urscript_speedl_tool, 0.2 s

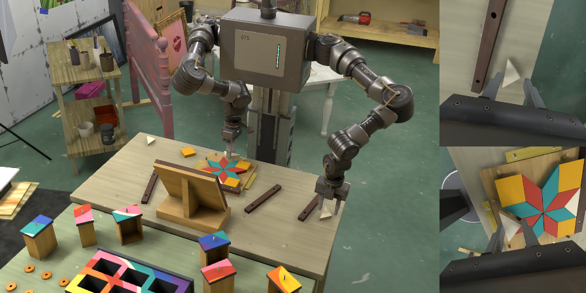R 52 1069 1573, -6 99 -13, -39 -15 -91, 36. L 402 1088 1242, 0 100 0, 89 0 -46, 47. Base. Camera 1948, 0 55 84, 100 -1 0

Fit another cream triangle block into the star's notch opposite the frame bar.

speedl(in_tool([-0.001, 0.000, 0.006, -0.04, 0.02, 0.00]), a=5) # right
rq_move(181) # right
speedl(in_tool([-0.001, 0.000, 0.006, 0.00, 0.00, 0.00]), a=5) # left
rq_move(147) # left
set_base([0.000, 0.000, 0.00])
